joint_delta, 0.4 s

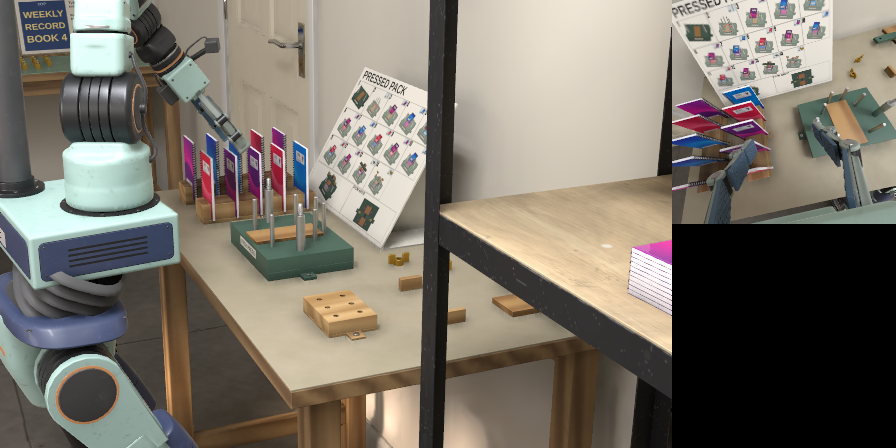R joints -58 13 4 132 -63 40 120, 359 281 191, 59 -8 -80, -12 -99 1, 95. Torso joints 361. Camera -421 -1491 662, 47 82 -32, 87 -49 0

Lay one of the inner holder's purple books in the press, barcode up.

R368656482388362650707500
